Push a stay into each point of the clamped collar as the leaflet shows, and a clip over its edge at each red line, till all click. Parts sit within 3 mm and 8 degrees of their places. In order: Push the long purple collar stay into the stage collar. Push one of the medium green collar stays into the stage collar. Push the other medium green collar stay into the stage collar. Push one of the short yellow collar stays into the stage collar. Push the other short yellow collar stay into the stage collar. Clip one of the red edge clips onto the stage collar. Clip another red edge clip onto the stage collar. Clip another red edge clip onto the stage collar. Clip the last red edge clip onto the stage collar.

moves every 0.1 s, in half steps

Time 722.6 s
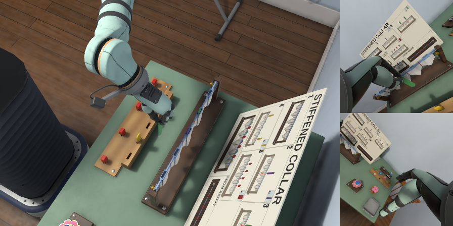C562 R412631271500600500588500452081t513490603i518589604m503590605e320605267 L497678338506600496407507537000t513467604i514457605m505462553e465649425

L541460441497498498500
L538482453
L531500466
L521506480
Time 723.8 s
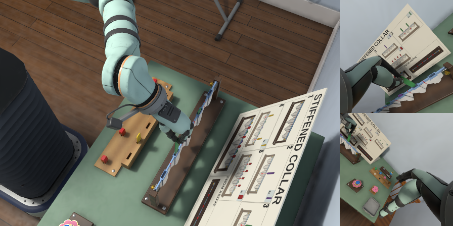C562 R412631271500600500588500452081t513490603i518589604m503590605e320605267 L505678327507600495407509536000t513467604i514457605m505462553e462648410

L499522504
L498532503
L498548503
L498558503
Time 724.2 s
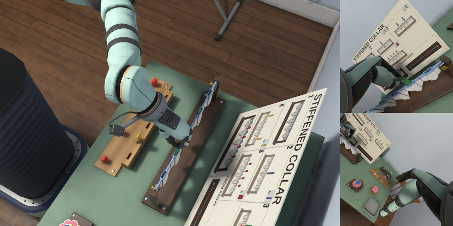C562 R412631271500600500588500452081t513490603i518589604m503590605e320605267 L505687327507600495407509536000t513467604i514457605m505462553e463652411

L498548503
L498532503
L498516503
hold
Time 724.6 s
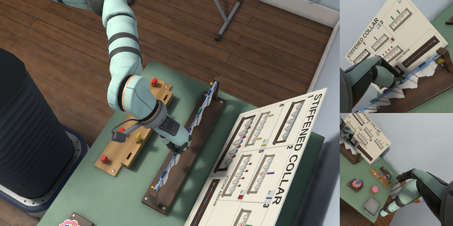C562 R412631271500600500588500452081t513490603i518589604m503590605e320605267 L505694327507600495407509536000t513467604i514457605m505462553e462657411

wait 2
Lt501496499i501504499
L498498503t499500500i500501500
Lt500501500i500499500
Lt500502500i500498500
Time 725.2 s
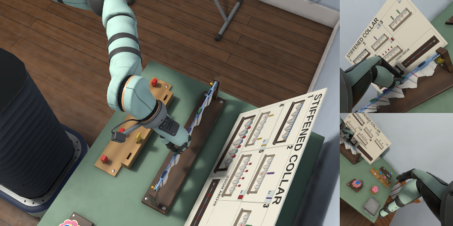C562 R412631271500600500588500452081t513490603i518589604m503590605e320605267 L505694327507600495407509536000t512469604i514456606m505462553e462657411

L497490500498500499500t501502500i500497500
L493482500496500495500t500503500i499496500
L487478505497500493500t500507500i498487499m500501503e503488510
L480480511497500493500t500505500i498485498m500500505
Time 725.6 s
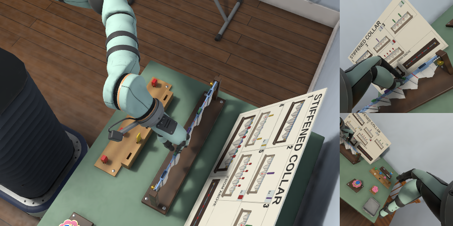C562 R412631271500600500588500452081t513490603i518589604m503590605e320605267 L504691327510599493407512536002t513472604i513453606m505462553e463655413

L482486512496500495500t500503500m500500505
L486498510498500496500i500496500m500500503
L491506506i500502501m500500502
L498512503m500500502
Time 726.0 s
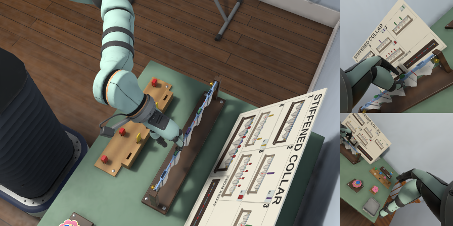C562 R412631271500600500588500452081t513490603i518589604m503590605e320605267 L501691329514599492408516535010t513475604i513443605m506463558e463656415

L499516502
L498516503m500500502
L498520503
L500524503
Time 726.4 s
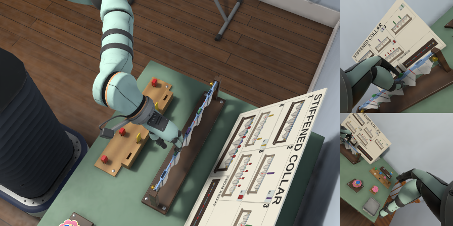C562 R411630271500600500588500452081t513490603i518589604m503590605e320605267 L501693329514599491408517535009t513475604i512444605m506463560e463657415

Li500503500m500500501
hold
hold
L500522503m500500501
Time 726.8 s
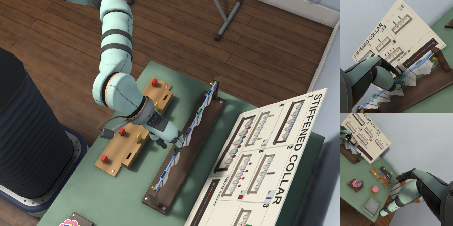C562 R411631271500600500588500452081t513490603i518589604m503590605e321605267 L501693329515598491408517535009t513475604i513445605m506463561e463657415

L500520503i500503501
L500504503
L498490503m500501501
L488482511i501503500
